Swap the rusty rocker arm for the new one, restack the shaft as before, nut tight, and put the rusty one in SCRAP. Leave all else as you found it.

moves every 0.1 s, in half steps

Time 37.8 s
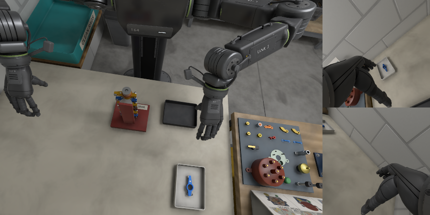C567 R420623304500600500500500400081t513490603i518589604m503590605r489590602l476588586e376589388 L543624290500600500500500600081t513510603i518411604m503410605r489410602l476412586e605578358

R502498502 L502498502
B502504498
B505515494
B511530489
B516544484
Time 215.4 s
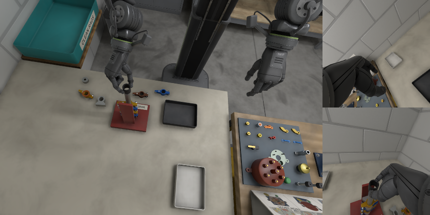C567 R483620315534587465427500431011t513522604i513554605m506537553r491536547l481535542e460560415 L573597310500600500511500599026t512487605i513435605m505463562r491466556l482467550e645524350

R502552502
R502554502
R504558502e509518478
R504562504
R504568502500500500500
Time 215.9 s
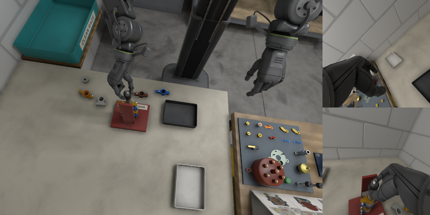C567 R483631315533588465427500431011t513522604i513554605m506537553r491536547l481535542e461564412 L573597310500600500511500599026t512487605i513435605m505463562r491466556l482467550e645524350

R502570502
R504562502
R504546502t502512497i502488497
R504526502t501504499i501496499
Rt500499500i500501500
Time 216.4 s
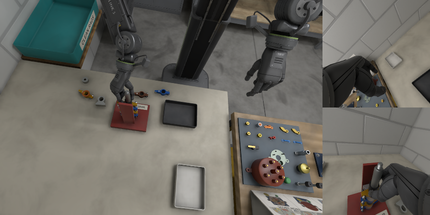C567 R483644315533588465427500431012t513522604i513555606m506537553r491536547l481535542e463569409 L573597310500600500511500599026t512487605i513435605m505463562r491466556l482467550e645524350

Rt500498500
Rt500498500i500501500
R502498502t500498500i500502500
Rt500495500i500506500m500500501r500500501l500499501
Rt500494500i500508499m500499505r501498503
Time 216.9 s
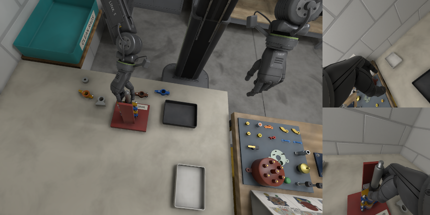C567 R483644315533588465427500431016t512520604i513558606m506537553r491536547l481535542e463569409 L573597310500600500511500599026t512487605i513435605m505463562r491466556l482467550e645524350

Ri500506499m500500505r500499505l501498504
Ri500503500m500500505r500499503
Rm500500505r500500502l501499505
Rr500500502
Rl500500503
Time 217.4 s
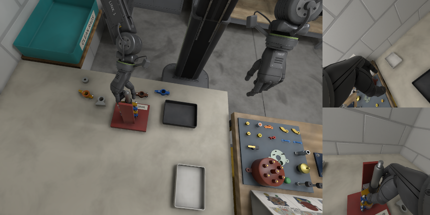C567 R483644315533588465427500431024t512514604i513565606m506537561r492534552l482533548e463569409 L573597310500600500511500599026t512487605i513435605m505463562r491466556l482467550e645524350

Rm500500501r500500502
Rr500500502
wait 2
R494484512r500500501
R485472523
R478472543
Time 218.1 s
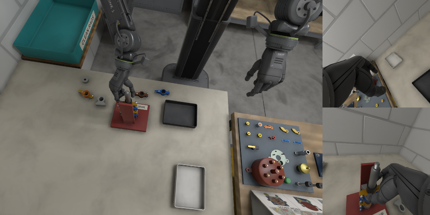C567 R482642317533588465427500431024t512514604i513565606m506537562r492534555l482533550e462568410 L573597310500600500511500599026t512487605i513435605m505463562r491466556l482467550e645524350

R482488565500500498500
R499524584
R520554597
R542576600
R556584598e503528516
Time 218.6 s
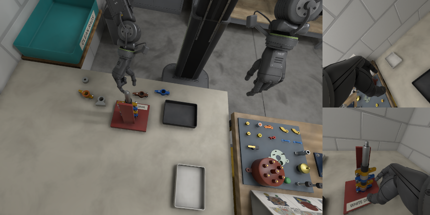C567 R482647332533587465427500432024t512514604i513565606m506537562r492534555l482533550e460567421 L573597310500600500511500599026t512487605i513435605m505463562r491466556l482467550e645524350

R573586589e508536502
R587584581498500498500e514548491
R601580570e521560479
R608576560t500499500
R610572550
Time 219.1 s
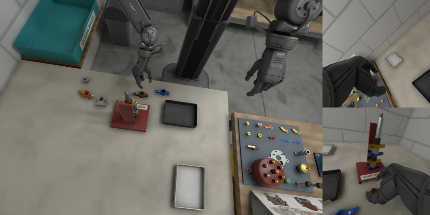C567 R501666348534587464427500432025t512514604i513565606m506537562r492534555l482533550e462577419 L573597310500600500511500599026t512487605i513435605m505463562r491466556l482467550e645524350

R604566544
R587552535
R563536526
R537520515498498500500
R520510511
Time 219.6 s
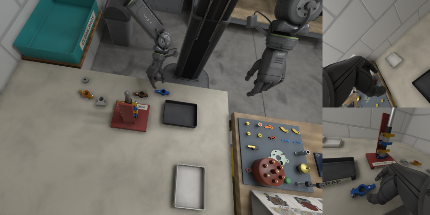C567 R515675354534587464427500431025t512513604i513565606m506537562r492534555l482533550e469589415 L573597310500600500511500599026t512487605i513435605m505463562r491466556l482467550e645524350

hold
R504500504500500500500
hold
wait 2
R517506487500502500500
R527514475500504500500
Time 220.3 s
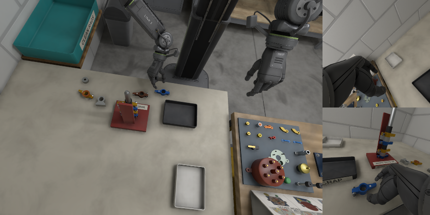C567 R516675354534587464427500431025t512513604i513565606m506537562r492534555l482533550e469590415 L573597310500600500511500599026t512487605i513435605m505463562r491466556l482467550e645524350

R533524469e531530463
R529532471
R521536483
R512534490500502500500
R506524498
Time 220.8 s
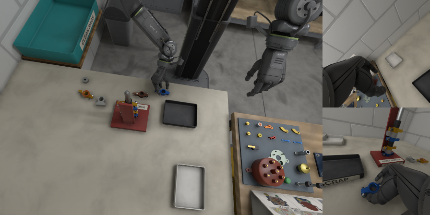C567 R521682349534587463426500433025t512513604i513565606m506537562r492534555l482533550e475596410 L573597310500600500511500599026t512487605i513435605m505463562r491466556l482467550e645524350

hold
R502504502
Rt500503500i500497500
Rt500508500i500491500
Rt500512500i500487500
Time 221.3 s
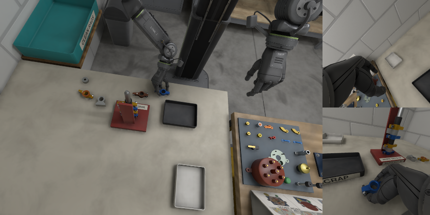C567 R521684349534587463426500433021t512516604i513562606m506537562r492534555l482533550e476597409 L573597310500600500511500599026t512487605i513435605m505463562r491466556l482467550e645524350

Rt500511500i500494500
Rt500501500i500497499
Rt501504499i501492498r500500499
Rt501509497i502485496m500500498r500500497l500500498
Rt502514496i503483495m500500497l501500498
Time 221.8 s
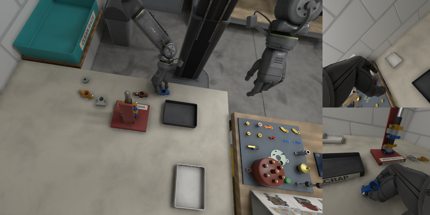C567 R521684349534587463426500433014t512519605i513556605m506537561r492534554l482533549e476597409 L573597310500600500511500599026t512487605i513435605m505463562r491466556l482467550e645524350

R502496502t501515496i502485495
R502482502t501517496i502485495m500500497r500500498l501501498
R500464500r500500498
R498434498m500500497r500500498l500500498
R492408494
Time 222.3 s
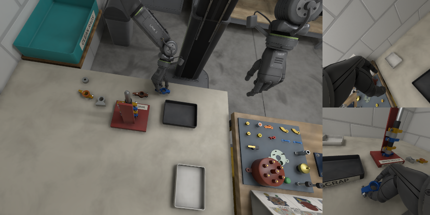C567 R521681349534587463426500433013t512520604i512555605m506537557r492534551l483534546e474595410 L573597310500600500511500599026t512487605i513435605m505463562r491466556l482467550e645524350

R481386483t502516496m500500497r500500498l500500498
R469374473
R461368465500498502500
R457366462m500501498r500501498l500501498
R455364460e463416519
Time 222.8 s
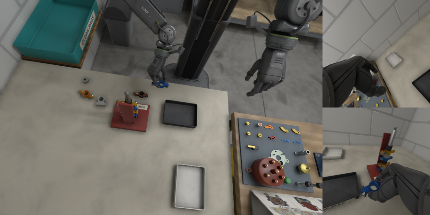C567 R515655343533587463426500433014t512520604i512555605m506537554r492534549l482534544e465581414 L573597310500600500511500599026t512487605i513435605m505463562r491466556l482467550e645524350

R455364460500498500500
R455364460
R453366460
R454366458r500501499
R450370456500498500500
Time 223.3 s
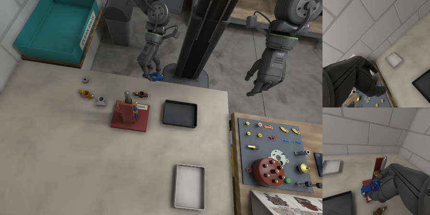C567 R505629335533587464426500432014t512520604i512555605m506538553r492535547l482535543e460566419 L573597310500600500511500599026t512487605i513435605m505463562r491466556l482467550e645524350

R438390444
R425418431500498502500
R415462423
R415498423
R430520435500500500500
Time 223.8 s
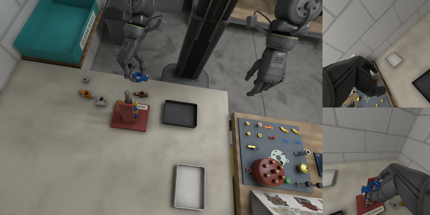C567 R490614321534587465427500431014t512520604i512555605m506538553r492536547l482535543e459561419 L573597310500600500511500599026t512487605i513435605m505463562r491466556l482467550e645524350

R450524454
R471518475
R486510489
R496504498
R500502500500500502500
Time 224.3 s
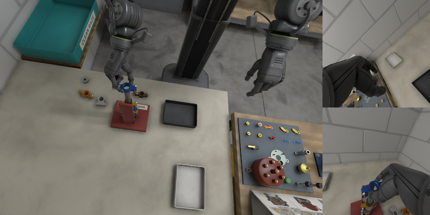C567 R483618315534587465427501431014t512520604i512555605m506538553r492536547l482535543e460563416 L573597310500600500511500599026t512487605i513435605m505463562r491466556l482467550e645524350

R502500502
hold
hold
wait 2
R502512502498504500500e502502492
R500528502498506498500e502504492
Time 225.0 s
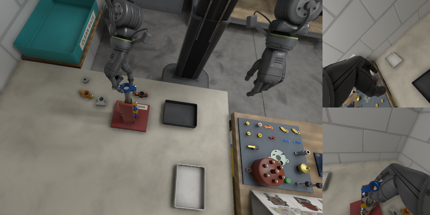C567 R483618315533588465427500431014t512520604i512555605m506538553r492536547l482535543e460563416 L573597310500600500511500599026t512487605i513435605m505463562r491466556l482467550e645524350

R502544502498506498500
R502550502498504498500
R502552502
R502554502
R502556502
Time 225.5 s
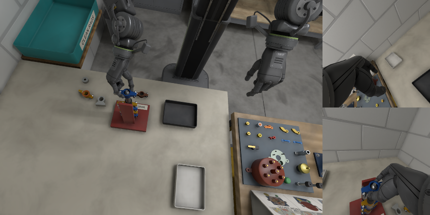C567 R483628315533587463425500433014t512520604i512555605m506538553r492536547l482535543e461566414 L573597310500600500511500599026t512487605i513435605m505463562r491466556l482467550e645524350

R504558502
R502552504
R502540504t501512497i502489497
R502524502t500504499i500496499
Rt500499500i500501500
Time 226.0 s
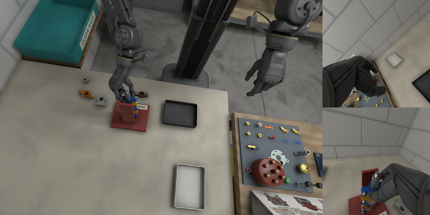C567 R483638315533587463425500433015t512519604i513555605m506538553r492536547l482535543e462570412 L573597310500600500511500599026t512487605i513435605m505463562r491466556l482467550e645524350

Rt500499500i500501500
Rt500498500i500502500
Rt500498500i500502500
Rt500495500i500506500m500500501r500499501l500500501
Rt500495500i500508500m500499505r500498503l501498502
Ri500506500m500498506r500499505l500499504
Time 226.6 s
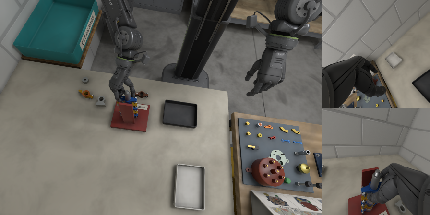C567 R483639315533587463425500434022t512515605i512561605m506538553r492535547l482535543e462570412 L573597310500600500511500599026t512487605i513435605m505463562r491466556l482467550e645524350

Rt500499500m499499506l500499503
Rm499500505r500500502
Rr500500503l500500503
hold
Rm500500501
